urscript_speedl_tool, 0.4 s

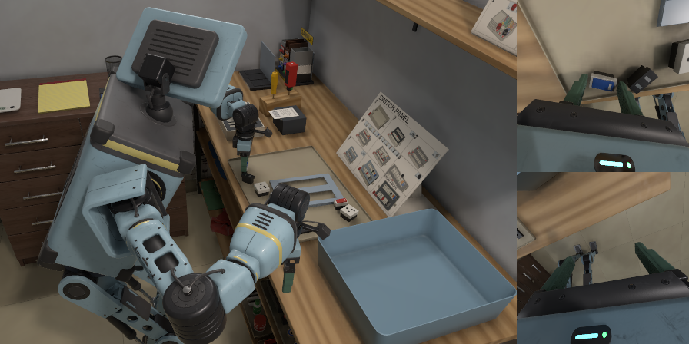R 90 833 752, 0 100 0, 13 0 -99, 110. L -14 987 1407, 1 100 0, -9 0 -100, 54. Base. Camera 1027, 2 59 81, 100 -4 0

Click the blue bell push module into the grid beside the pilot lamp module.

speedl(in_tool([0.000, 0.000, 0.000, 0.00, 0.00, 0.00]), a=5) # right
rq_move(0) # right
speedl(in_tool([0.001, 0.001, 0.004, 0.00, 0.00, 0.00]), a=5) # left
rq_move(130) # left
set_base([0.000, 0.000, 0.000])
